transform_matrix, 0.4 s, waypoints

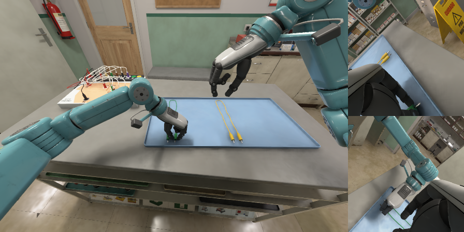R 491 -138 213, -2 -1 -100, 0 100 -1, 10, tips 15 29 124, 15 65 126, 6 43 74. L 477 -8 20, 0 0 -100, 5 100 0, 1, tips 15 -34 124, 17 -56 126, 6 -44 73. Base. Head 0 43. Camera 202 0 390, 73 0 -68, 0 -100 0
right matrix: -1.000 -0.004 -0.017 0.491 -0.004 1.000 -0.007 -0.138 0.017 -0.007 -1.000 0.213; gripper: 0.010; thumb: 0.015 0.029 0.124; index: 0.015 0.065 0.126; middle: 0.006 0.043 0.074
left matrix: -0.999 0.046 0.000 0.477 0.046 0.999 0.004 -0.008 0.000 0.004 -1.000 0.020; gripper: 0.001; thumb: 0.015 -0.034 0.124; index: 0.017 -0.056 0.126; middle: 0.006 -0.044 0.073
base: 0.000 0.000 0.000
head: 0.001 0.751

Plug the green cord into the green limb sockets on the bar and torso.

right middle: 0.006 0.044 0.074
left matrix: -0.999 0.046 0.000 0.477 0.046 0.999 0.006 -0.007 0.000 0.006 -1.000 0.018; gripper: 0.000; thumb: 0.016 -0.044 0.121; index: 0.018 -0.044 0.122; middle: 0.007 -0.044 0.069
head: 0.003 0.749
